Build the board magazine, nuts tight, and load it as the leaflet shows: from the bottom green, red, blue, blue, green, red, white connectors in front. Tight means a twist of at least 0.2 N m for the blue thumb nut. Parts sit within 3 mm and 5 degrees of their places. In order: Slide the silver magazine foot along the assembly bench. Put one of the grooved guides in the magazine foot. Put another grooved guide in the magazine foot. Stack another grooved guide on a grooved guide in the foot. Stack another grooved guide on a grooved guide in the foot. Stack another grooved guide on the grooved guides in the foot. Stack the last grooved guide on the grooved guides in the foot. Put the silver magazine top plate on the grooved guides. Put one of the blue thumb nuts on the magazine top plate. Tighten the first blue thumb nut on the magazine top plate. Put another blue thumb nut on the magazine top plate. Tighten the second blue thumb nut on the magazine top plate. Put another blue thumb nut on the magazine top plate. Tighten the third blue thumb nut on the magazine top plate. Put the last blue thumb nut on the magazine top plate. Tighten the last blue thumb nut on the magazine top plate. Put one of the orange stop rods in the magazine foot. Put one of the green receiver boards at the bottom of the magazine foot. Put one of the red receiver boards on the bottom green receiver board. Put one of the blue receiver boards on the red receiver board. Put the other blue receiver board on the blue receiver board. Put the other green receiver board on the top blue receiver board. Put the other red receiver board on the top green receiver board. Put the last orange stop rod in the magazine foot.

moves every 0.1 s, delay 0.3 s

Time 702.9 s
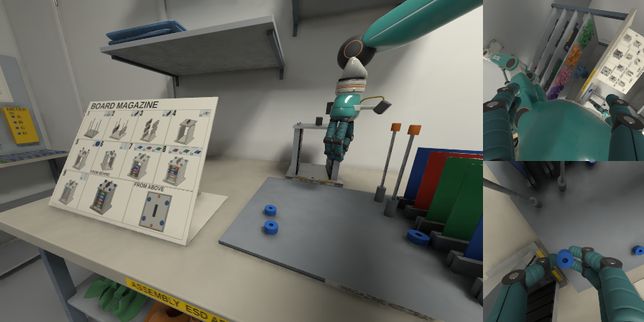C516 R569524357501600500422500438015t500484645i512516647m488516646e613440301 L442538158520558579474425561126t500575645i512426647m488426647e503507091 E454516

R517464530
R508471537
R501480540
R498498530
R498512516
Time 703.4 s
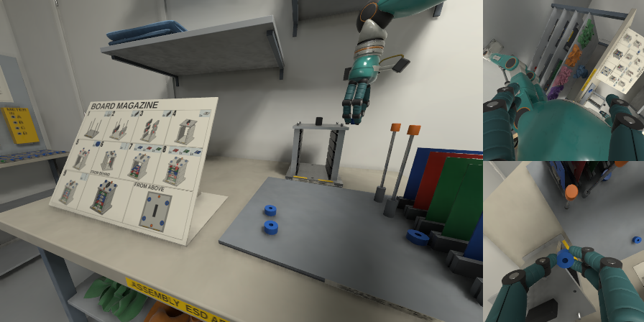C516 R581502371500600499422500438015t500484645i512516647m488516646e612442305 L442538158520558579474425561126t500575645i512426647m488426647e503507091 E454516

R500511506
R500504502
hold
hold
hold
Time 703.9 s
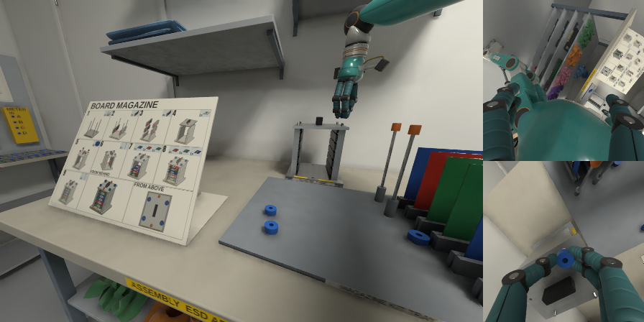C516 R581503381501600499422500438015t500484645i512516647m488516646e608447312 L442538158520558579474425561126t500575645i512426647m488426647e503507091 E454516

hold
R500502499
R500504499
R500505500
R500505500
R500505500
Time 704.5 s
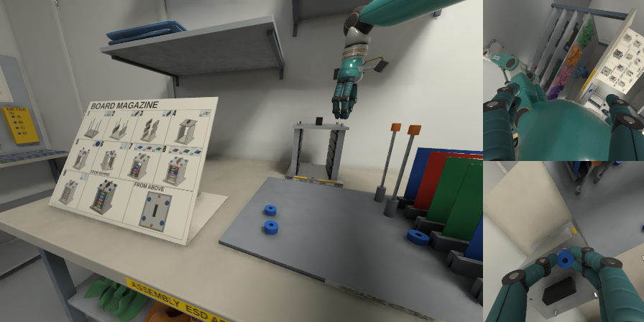C516 R580503381501600499422500438015t500484645i512516647m488516646e608447312 L442538158520558579474425561126t500575645i512426647m488426647e503507091 E454516

R501504500
R500504500
R500505500
R500505500
R500504500
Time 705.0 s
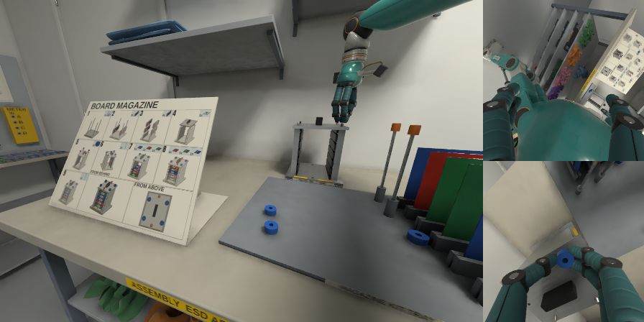C516 R581506381501600499422500438015t500484645i512516647m488516646e608447312 L442538157520558579474425561126t500575645i512426647m488426647e503507091 E454516

hold
R500501500
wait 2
R500501499500503500500t500518493m500486495
R499501499500508500500
R499501499500513500500
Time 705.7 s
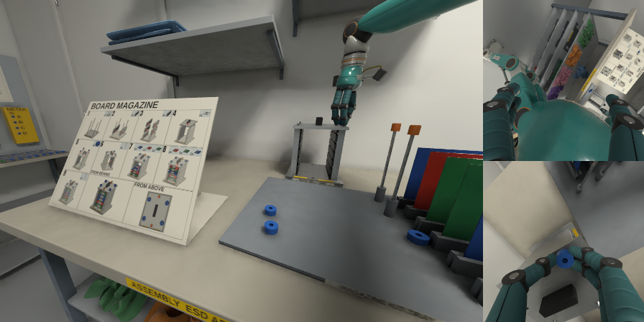C516 R581508381501600499422500438015t500484645i512516647m488516646e608447312 L442538157520558579474425561126t500575645i512426647m488426647e503507091 E454516

R499501499500517500500
R499501499500525501500
R499501500500532501500t500517493i500487495m500488495
R499501500499541500500
R499501500499547500500
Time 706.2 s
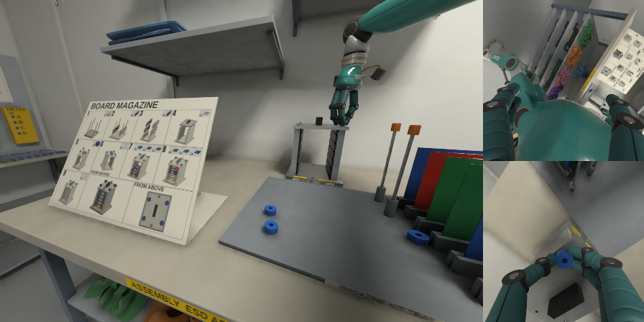C516 R580508381501600500410500457015t500483646i512515646m488516646e608447312 L442538157520558579474425561126t500575645i512426647m488426647e503507091 E454516

R499501500500549501500
R499501500500549501500
R499501500500550500500
R499501501500549500500
R499501501500549501500
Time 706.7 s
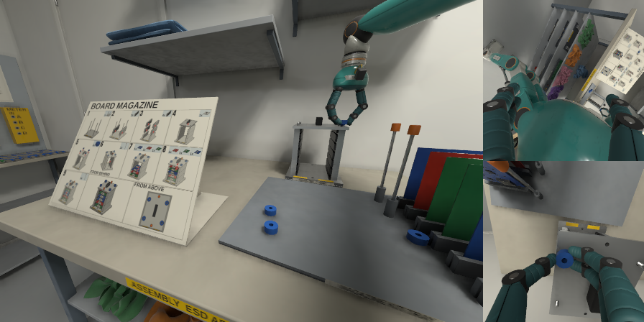C516 R580508381500600499408500538015t500483646i512515646m488516646e608446312 L442538158520558579474425561126t500575645i512426647m488426647e503507091 E454516

R499501501500550501500
R499501501500550500500
R500501501500549500500
R500501501500549501500
R500501501500550501500
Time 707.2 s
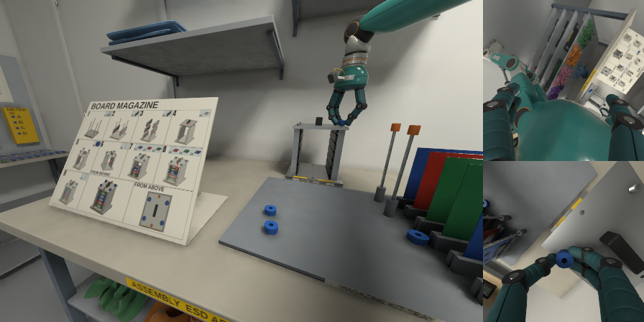C516 R580508381499600500486500599015t500483646i512515646m488516646e608446311 L442538158520558579474425561126t500575645i512426647m488426647e503507091 E454516

R500501501500550500500
R500501501500550500500e501502500
R501501501500549500500
R501501501500550500500
R501501501500550500500
